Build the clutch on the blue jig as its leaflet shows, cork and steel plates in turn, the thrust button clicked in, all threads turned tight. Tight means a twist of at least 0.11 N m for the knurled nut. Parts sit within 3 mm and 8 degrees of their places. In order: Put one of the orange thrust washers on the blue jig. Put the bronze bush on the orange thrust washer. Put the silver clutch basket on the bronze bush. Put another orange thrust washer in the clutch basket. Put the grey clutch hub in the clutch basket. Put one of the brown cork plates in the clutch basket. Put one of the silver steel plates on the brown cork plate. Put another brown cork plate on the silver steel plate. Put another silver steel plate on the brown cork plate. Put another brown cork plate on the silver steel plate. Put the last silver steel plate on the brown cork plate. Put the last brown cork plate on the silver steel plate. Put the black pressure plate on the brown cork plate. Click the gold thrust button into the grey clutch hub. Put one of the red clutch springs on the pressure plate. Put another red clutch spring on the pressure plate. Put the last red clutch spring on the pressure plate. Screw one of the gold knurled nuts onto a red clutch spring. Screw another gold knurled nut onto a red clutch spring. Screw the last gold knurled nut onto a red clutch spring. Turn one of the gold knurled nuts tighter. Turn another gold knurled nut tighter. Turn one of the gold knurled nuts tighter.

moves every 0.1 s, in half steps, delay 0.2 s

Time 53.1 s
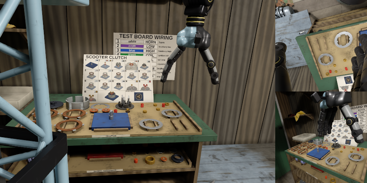C515 R548535431500600500401500517152t500408676i530590678m500590678r470590678e519358400

hold
Ri500503499r500503499
Ri500513494r500513494
Ri500520490r500520490
Ri500528482r500528482
Ri500522485r500522485
Ri500515489r500515489
Ri500507494r500507494
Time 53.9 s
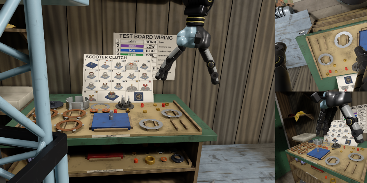C515 R548535431500600500401500517152t500407676i530614666m500590678r470614666e519358400

hold
hold
R493502504500502500500t500504500m500497500
R484506508500506500500t500507500m500493500
R471512514500512500500t500510500m500490500
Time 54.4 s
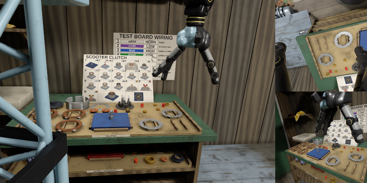C515 R548535431500600500401500517152t500407676i530621661m500590678r470621661e519358400

R463516521500516500500t500511500m500490500
R452522526500520500500t500510499m500490499
R441526532500524500500t500508499m500490499
R432530535500528500500t500506499m500489499
R428530538500530500500t500506500m500489500
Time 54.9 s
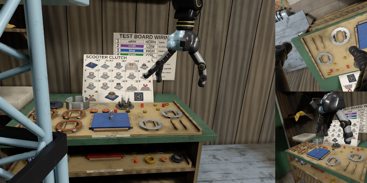C515 R539539436500600500405500530129t500422676i530620661m500575678r470620661e515359407

R427530541500530500500t500507500m500489500
R427530541500528500500t500508500m500489500
R426532539500528500500t500508500m500489500
R426532539500530500500t500509500m500489500
R426532539500530500500t500509500m500488498
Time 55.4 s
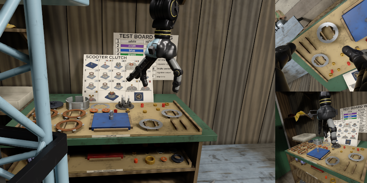C515 R521547446500600500416500554104t500431676i530620661m500558678r470620661e505364423

R426532539500530500500t500509500m500488493
R426530539500530500500t500509500m500488488
R426530539500530500500t500509500m500489485
R426530539500530500500t500509500m500496493
R426532539500530500500t500509496m500497494
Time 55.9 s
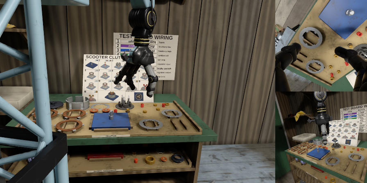C515 R503555456500600499434500575073t500443676i530620661m500539669r470620661e492371438

R427532541502530499500t500511491
R427532541503530501500t500511486
R426532539501530502500t500510486
R426530539500528500500t500509496i500503497m500493498r500503497
R425532539500528500500t500498502i500504496m500501500r500504496
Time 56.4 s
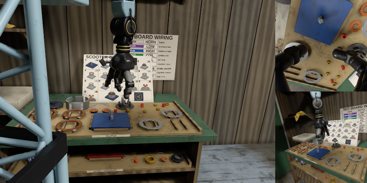C515 R484563467500600500456500590051t500459666i530620661m500534660r470620661e477378450

R425530539502530499500t500499499m500501500
R428532538502530499500t500501497m500500499
R428530538500530500500t500502495i500503497m500501501r500503497
R430532538500528500500m500501500
R434530536500528500500i500503497m500502501r500503497e425532520
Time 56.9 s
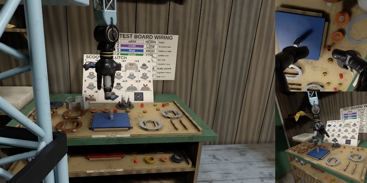C515 R466571477500600500482500598046t500463660i530620661m500532659r470620661e459386459

R444530529501524502500i500503497r500506494e436532517
R454526526503520501500i500503497e449528512
R468524517502512499500i500503497e470524510
R482518510502506499500i500504496e485518507
R493514504500504500500e497514505
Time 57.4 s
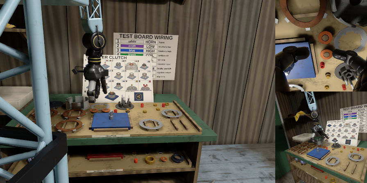C515 R451579485500600500504500600046t500464658i530616664m500534660r470619662e441395465

R496508501i500506495e501506502
Re504502501
hold
Ri500505496
Ri500505496
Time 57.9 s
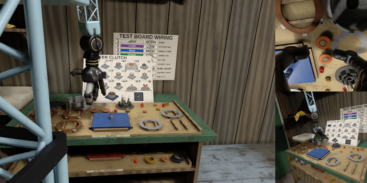C515 R449581486500600500506500600046t500464658i530618663m500534660r470619662e439398466

Ri500505496
R501508502i500504496
R502522506i500503497
R502538508
R502546508
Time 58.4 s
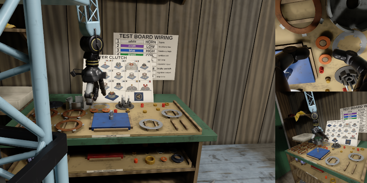C515 R449582487500600500506500600046t500464658i530623659m500534660r470619662e439398466

R502544506
R501534502
R501520502
hold
hold
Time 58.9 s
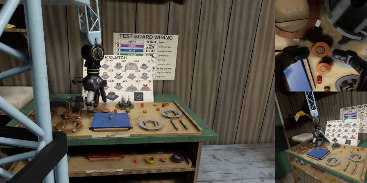C515 R450592488500600499506501600046t500464658i530624657m500534660r470619662e440408469

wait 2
Rt500501500m500498500
Rt500504500m500495500
hold
Rt500503500m500495500
Rt500505500m500495500
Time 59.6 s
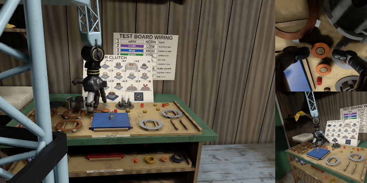C515 R450593488500600500506500600044t500465658i530624657m500532660r470619662e441409469

Rt500505500m500495500
Rm500495500
Rt500504500m500495500
Rt500500499i500499501m500497499r500505495
Rt500502498i500493506m500494497r500502498
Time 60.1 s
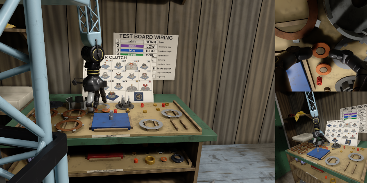C515 R450593488500600500506500600033t500470658i530624657m500526661r470619662e441409469

Rr500497503
Rt500505498i500492506m500493497r500494505
R499494498i500492506r500494505
R501484497i500492506r500494504
R506474492500498500500i500492505r500495503
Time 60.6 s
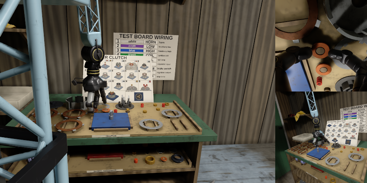C515 R450593488500600500506500600032t500470658i530618663m500525660r470616665e441409469

R520466479500496500500i500492505r500498501
R534462463500494500500i500492505
R552462445500490500500i500492505
R560464432501486502500i500492505r500504497
R567468423501486502500
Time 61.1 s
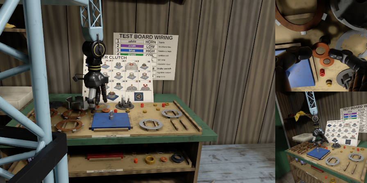C515 R453586484500600500504500600032t500470658i530606671m500525660r470604673e446402467

R568470425500486500500
R560478432498488501500
R549484444498490501500
R535494459498494501500
R523500474
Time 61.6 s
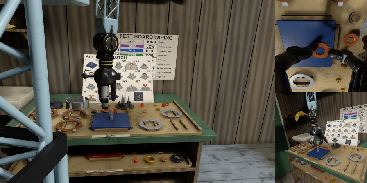C515 R468578468500600501492499600032t500470658i530598675m500525660r470602674e472393459

R513502487500498500500
R504502494
hold
hold
R500500500
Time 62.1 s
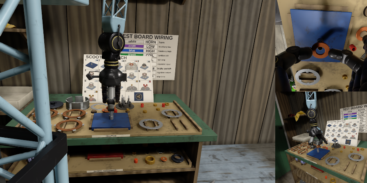C515 R474577460500600501488499599032t500470658i530598676m500525660r470602674e481392456

R502502499497500499500
R502506499
R498510501496500501500
R498512501
R500512500500500500500
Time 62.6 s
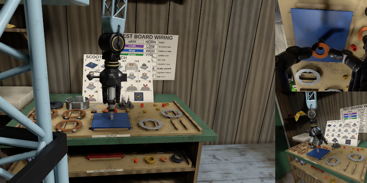C515 R475578460500600500488500599032t500470658i530598676m500525660r470602674e479393457

R500510500
R500510500
R501510502
R500510500
R500510500
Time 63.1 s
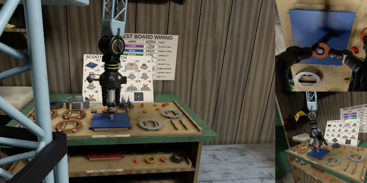C515 R474581460500600499488501599032t500470658i530598676m500525660r470602674e479396458

R499512498
R500512500
R500510500
R500510500
R500510500
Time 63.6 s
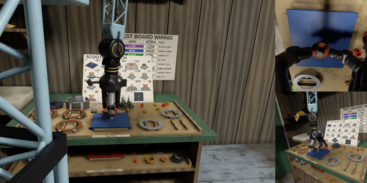C515 R474584460500600499488501599032t500470658i530598676m500525660r470602674e480399459

R500512500
R500510500e512512498
R500510500e512512498
R502510499e509512501
R500500500i500500499m500493497
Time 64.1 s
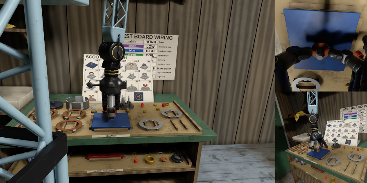C515 R474587460500600499488501599032t500470658i530598676m500525660r470602674e481402459

hold
hold
Ri500497501
hold
hold
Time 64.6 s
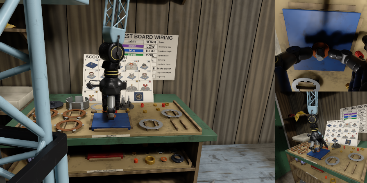C515 R474587460500600499488500599030t500470658i530598675m500524660r470603674e483402459

hold
R502498499
R502494499
R502492499
R502492499500502500500
R502494499500514500500
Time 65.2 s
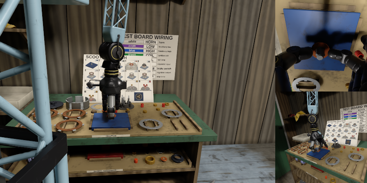C515 R474586460500600499488501599030t500470658i530595676m500524660r470602674e482401459

R502496499500530500500
R502498499500552500500
R502500499500568500500
R502500499501580502500
R501500497501586502500
